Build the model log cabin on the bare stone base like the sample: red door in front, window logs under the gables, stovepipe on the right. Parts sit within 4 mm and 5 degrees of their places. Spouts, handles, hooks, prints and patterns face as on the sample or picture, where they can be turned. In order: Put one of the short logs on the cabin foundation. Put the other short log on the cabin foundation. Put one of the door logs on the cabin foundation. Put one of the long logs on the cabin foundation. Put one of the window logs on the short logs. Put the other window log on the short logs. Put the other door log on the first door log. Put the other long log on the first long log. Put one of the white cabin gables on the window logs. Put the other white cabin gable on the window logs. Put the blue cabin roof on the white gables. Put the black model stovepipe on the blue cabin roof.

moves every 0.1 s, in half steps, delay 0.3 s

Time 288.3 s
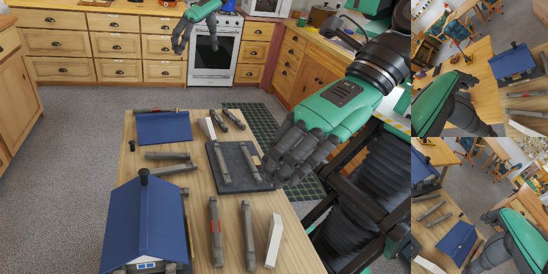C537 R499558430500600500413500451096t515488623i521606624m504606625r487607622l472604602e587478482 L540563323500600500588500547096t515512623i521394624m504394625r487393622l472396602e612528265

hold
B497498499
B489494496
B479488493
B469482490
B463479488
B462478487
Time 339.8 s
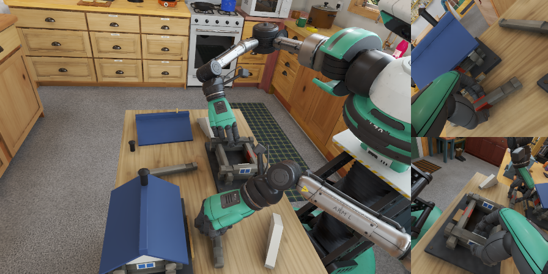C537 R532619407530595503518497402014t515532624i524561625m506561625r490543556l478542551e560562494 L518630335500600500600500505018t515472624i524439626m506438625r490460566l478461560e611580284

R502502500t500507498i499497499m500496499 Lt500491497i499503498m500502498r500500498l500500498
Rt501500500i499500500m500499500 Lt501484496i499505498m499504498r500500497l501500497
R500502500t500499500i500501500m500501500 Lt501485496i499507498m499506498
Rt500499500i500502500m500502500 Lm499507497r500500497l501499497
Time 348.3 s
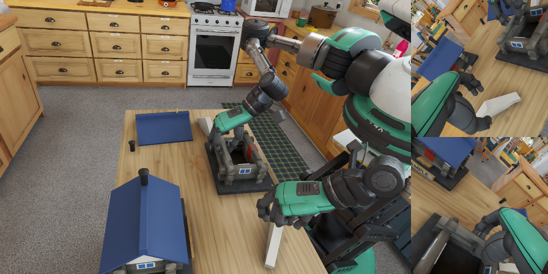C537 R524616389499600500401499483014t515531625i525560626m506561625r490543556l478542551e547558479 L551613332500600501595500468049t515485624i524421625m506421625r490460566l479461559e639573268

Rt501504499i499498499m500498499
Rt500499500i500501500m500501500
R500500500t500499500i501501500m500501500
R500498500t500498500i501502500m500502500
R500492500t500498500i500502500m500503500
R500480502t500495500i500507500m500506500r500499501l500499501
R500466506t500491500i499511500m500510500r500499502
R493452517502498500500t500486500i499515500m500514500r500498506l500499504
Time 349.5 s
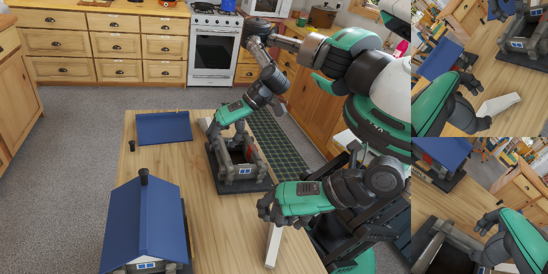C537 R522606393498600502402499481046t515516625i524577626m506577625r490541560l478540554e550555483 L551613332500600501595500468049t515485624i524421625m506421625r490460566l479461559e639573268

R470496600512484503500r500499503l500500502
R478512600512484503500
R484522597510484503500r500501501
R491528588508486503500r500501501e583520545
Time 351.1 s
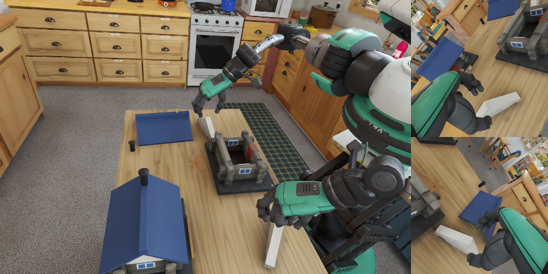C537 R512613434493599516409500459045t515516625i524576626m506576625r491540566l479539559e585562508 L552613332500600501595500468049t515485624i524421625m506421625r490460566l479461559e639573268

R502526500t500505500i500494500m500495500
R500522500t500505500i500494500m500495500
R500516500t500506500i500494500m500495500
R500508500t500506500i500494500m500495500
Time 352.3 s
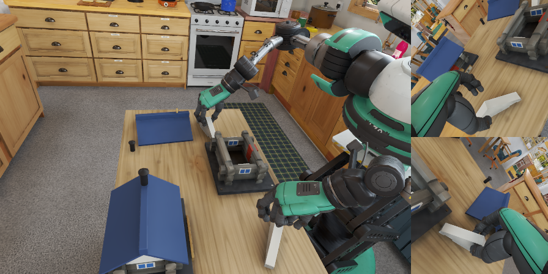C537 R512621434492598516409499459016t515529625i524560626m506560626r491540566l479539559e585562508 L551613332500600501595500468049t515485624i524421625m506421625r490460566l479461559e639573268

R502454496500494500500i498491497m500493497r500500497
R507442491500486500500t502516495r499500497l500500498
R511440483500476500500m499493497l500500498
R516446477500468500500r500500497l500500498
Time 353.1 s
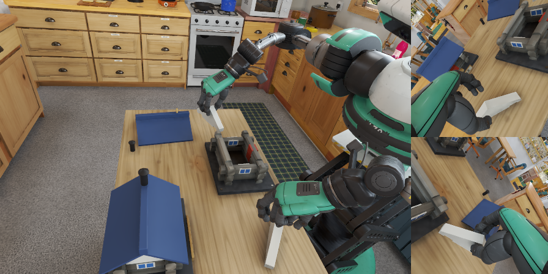C537 R515606430489598514418499442014t515531625i524560626m506561625r490540560l479540554e587562509 L551613332500600501595500468049t515485624i524421625m506421625r490460566l479461559e639573268

R518468471500462500500
R518470473498462498500r500501499l500501499
R520478474498464498500
R520482474500464500500
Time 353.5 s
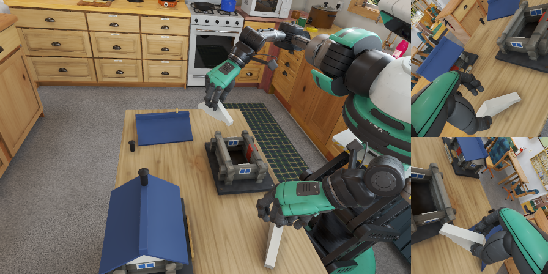C537 R519596424485598511440500420014t515531625i524560626m506561625r490541557l478541552e586562508 L551613332500600501595500468049t515485624i524421625m506421625r490460566l479461559e639573268

R520490474500462500500r499501499
R522494476500462500500
R522500474500464500500
R522502474500464500500
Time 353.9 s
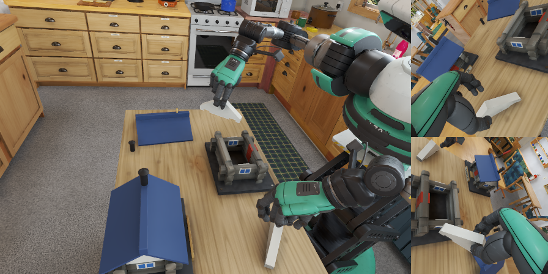C537 R522593419483598507461500408014t515531625i524560626m506561625r490542557l478542551e583561507 L551613332500600500595500468049t515485624i524421625m506421625r490460566l479461559e639573268

R522504474500462498500
R524508474500462498500
R524518474500464500500
R524526476498466500500
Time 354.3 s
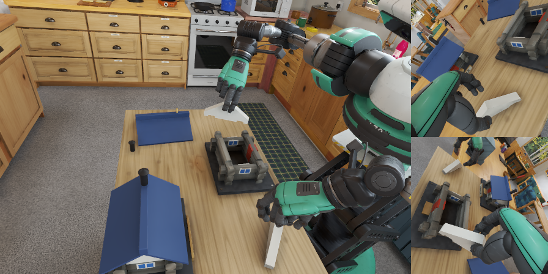C537 R527593412482598502491500400014t515531625i524560626m506561625r490542556l478542551e579560506 L551613332500600500595500468049t515485624i524421625m506421625r490460566l479461559e639573268

R518528481498472500500
R511526489500482500500
R506518495
R502506498500498500500
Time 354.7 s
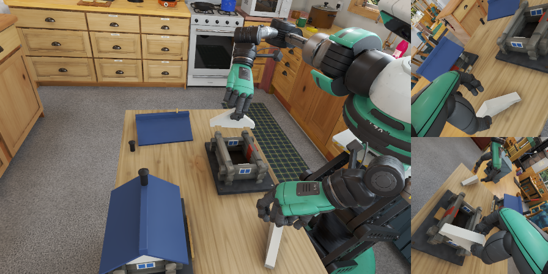C537 R532597408483598497513500401014t515531625i524560626m506561625r490542556l478542551e575559504 L551613332500600500595500468049t515485624i524421625m506421625r490460566l479461559e639573268

hold
hold
R500506502496504496500 L500506500t500497500i500503500m500502500
R500514504493508493500 L500514500498500500500t500495500i500505500m500505500
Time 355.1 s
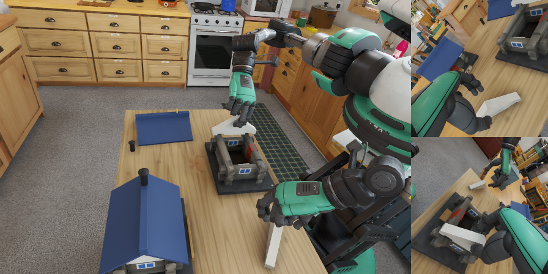C537 R533600406482598497519500402014t515531625i524560626m506561625r490542556l478542551e575559504 L551613332500600501595500468049t515485624i524421625m506421625r490460566l479461559e639573268

R500518504492506495500 L500522500t500495500
R500518502 L500526500t500496500i500505500m500505500
R502516500 L500528500t500496500i500504500m500504500
R500512500 L498526500i500504500m500505500
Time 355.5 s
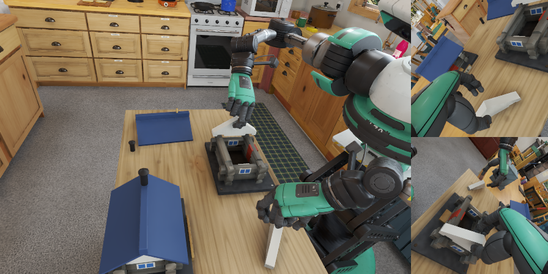C537 R533603407485599493515496401014t515531625i524560626m506561625r490542556l478542551e577560505 L551616332500600500595500468041t515482624i524425625m506425625r490460566l479461559e639574268

R500506500 L500520500t500496500i500504500m500504500
L500516500t500496500i500504500m500504500
Lt500496500i500504500m500504500
Lt500496500i500504500m500504500
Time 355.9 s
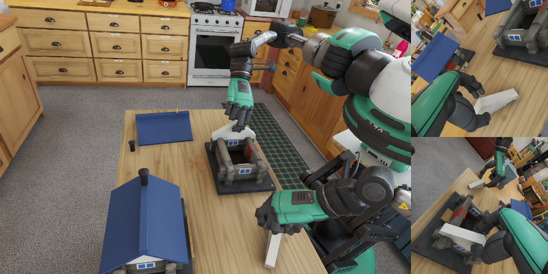C537 R533605407485599493515495401014t515531625i524560626m506561625r490542556l478542551e577560505 L551621332500600500595499468032t515478624i524430625m506430625r490460566l479461559e640576269

Lt500496500i500504500m500504500
Lt500496500i500504500m500504500
Rt503516496i498490497 Lt500496500i500504500m500504500
L500500500t500496500i500504500m500505500
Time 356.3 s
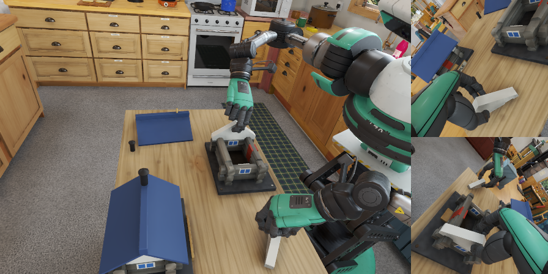C537 R533605407485599493515495401014t515531625i524560626m506561625r490542556l478542551e577560505 L551623332500600500595500468023t515473624i524435625m506435625r490460566l479461559e640577269

Lt500496500i500505500m500505500
Rt502508498i499495498m500496498 Lt500498500i499500500m500501500
R500502500t500500499i501500500m500499500 Lt500493498i499502499m500502499r500500499l500500499
Rt500499500i500501500m500501500 Lt501487496i499504498m500504497r500500497l500500497
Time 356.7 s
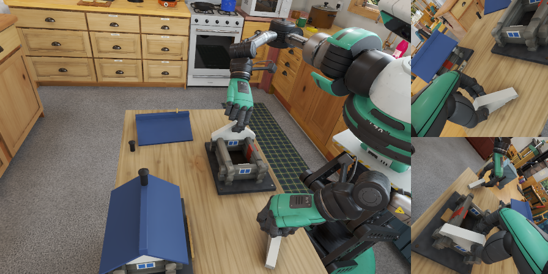C537 R533605407485599493515495401014t515531625i524560626m506561625r490542556l478542551e577560505 L551622332500600500595500468017t515470625i524439625m506439625r490460566l479461559e640577269

Rt500499500i500502500m500502500 Lt501485495i499506498m499506497
R500498500t500498500i499502500m500503500 L502492500r500500497
R500494500t500498500i500503500m500503500 L502478500t501486496i499508498m499507497r500500497l501499497
R500486500t500493500i500509500m500508500r500500503l501498502 L497462508500504500500
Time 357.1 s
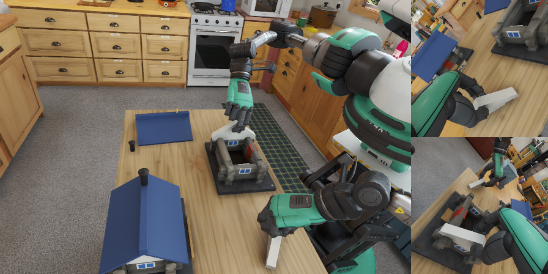C537 R533606407485599493515495401017t514529625i524561626m506562626r490542556l478542551e577560505 L551623332500600500595500468015t515469624i524439625m507439625r490460564l479461558e640577269

R500474500t501493500i500510499m500508500r500499504l500499502 L494450522500514500500r500500497
R498458502r501497504l501498505 L489444537500524500500r500500497l500500498e463480505
R492442503r500499505l500500504 L486444549500532500500
R471440512502498498500l500499503 L483450555500536498500r500499497l500500498
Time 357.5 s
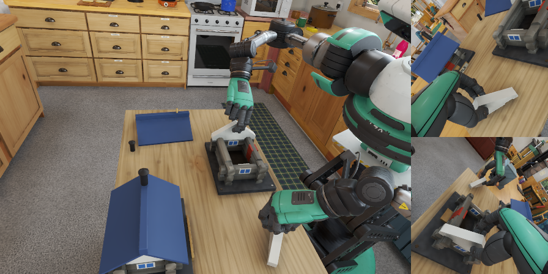C537 R533603407485599493515495401030t514524625i524569626m506570625r490542558l478540553e577560505 L551616334500600500593500464014t515469624i524439625m506439625r490460561l479460554e638575269

R440452525502496494500r500500504l500500502 L483456557502538498500
R415474535503494492500r500500502l500500502 L481458557502540500500
R405498538503494492500r500500502 L483460559500540502500r499499499l500499499
R400514540504494494500r500500502 L483462559500538502500
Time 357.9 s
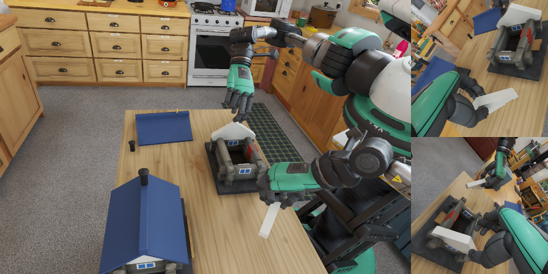C537 R526592410487599494516496401036t515521625i524573625m506572626r490541563l478540557e573558503 L548605345501600500581499442014t515469624i524439625m506439625r490459557l479460552e627572272

R400522542504494494500l501500501e450488468 L483462559500538500500
R402522540504492494500e449486460 L483466557502538500500t501486496r500498499l500499499
R402522540504492494500l501499501e448484454 L483472557502538500500
R404528540504494494500e444492445 L483484557500538500500
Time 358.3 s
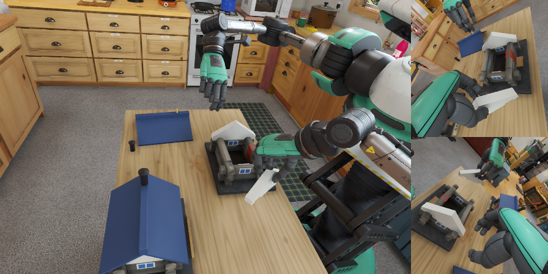C537 R506593418493600496521497402036t515521625i524573625m506572626r490540566l478540559e563556497 L544597357500600499562499421014t515469624i524439625m506439625r490459556l478459551e614570279

R404530540504494496500 L483494557500538500500
R417538535504494496500 L483510555500536500500
R433544529 L484526553502534500500
R452546520504498498500 L489534541502526500500e473512536
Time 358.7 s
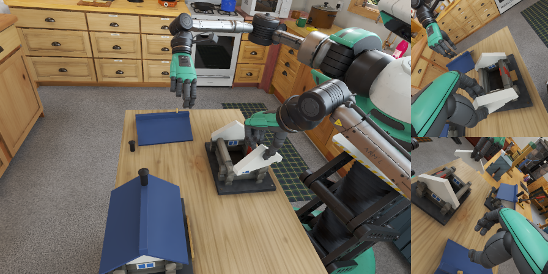C537 R488598425497600497525498403036t515521625i524573625m506572626r490540566l479539560e552554485 L541594368501600500541499409014t515469624i524439625m506439625r490457556l478458550e603569288

R469542513 L494536522500514502500
R483528507 L497526508500506502500
R494512503
hold
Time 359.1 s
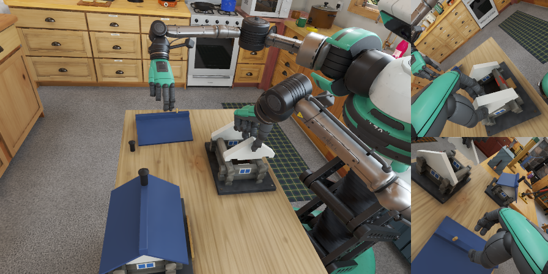C537 R475607431500600499528499404036t515521625i524573625m506572626r490540566l479539560e544557474 L538599377501600500520500402014t515469624i524439625m506439625r490457556l478458550e597571296

hold
hold
R500508498500498500500t500506500i500495500m500494500 L500506498502500498500t502480493i498511496m500510496
R500516498 L500514496502502496500t502478492
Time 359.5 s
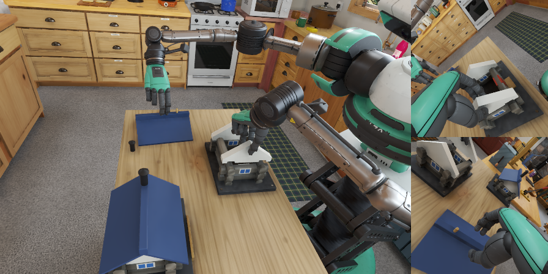C537 R474610431500600500528500404036t515521625i524573625m506572626r490540566l479539560e543557473 L537602378500600500518500402014t515469624i524439625m506439625r490457556l478458550e597572296

R500522498t500506500i500495500m500494500 L500518496i498512496m500511496
R500524500t500506500i500495500m500494500 L500518500t502478492
R502522500t500505500i500495500m500494500 L502514502
R502518502t500505500i500495500m500494500 L502510500
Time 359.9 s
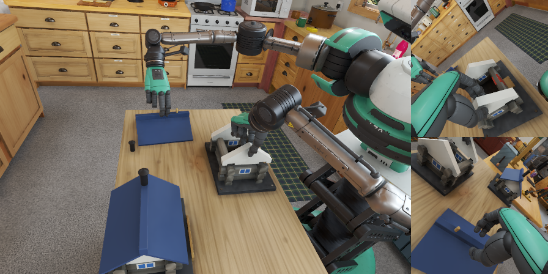C537 R473613431500600500529500404024t515527625i524568625m506566626r490540566l479539560e543559472 L537605377502600501517501402014t515468624i524440625m507440625r490457556l478458550e597574296

Rt500505500i500495500m500494500 L502506500
Rt500506500i500495500m500494500
Rt499501499i500495500m500500499 L500500500
R500500500i500495500
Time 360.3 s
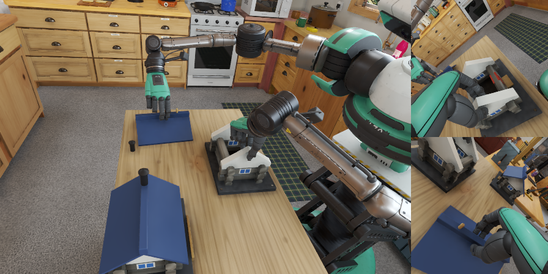C537 R474616431500600500529500404012t516533625i524561625m506559626r490540566l479539560e543560472 L538607378502600501517501402014t515468624i524440625m507440625r490457556l478458550e597575296

Rt500505499i500499500m500497499
Rt501514497i499496498m500492498r500500498l500500499
Rt502522493i498493496m500489496r500500497l500500497 Lt501488497i499506498m499505498
Rt503526490i498489496m499487494l501500497 L500502500t501500500i500501500m500501500
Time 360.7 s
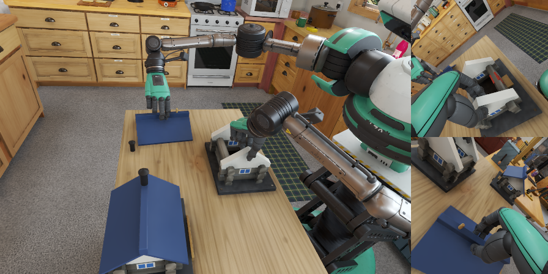C537 R473617431500600500529500404011t515532625i524558626m506559625r490540566l479539560e543560472 L537607378502600501517501402014t515468624i524440625m507440625r490457556l478458550e597575296

Ri498489496r500500497 Lt500501500i500499500m500499500
Rr500500497l501501497 Lt500501500i500498500m500498500
R500492500 L502500500t500501500i500497500m500497500
R502478498r500500497 L502496500t500502500i500497500m500497500
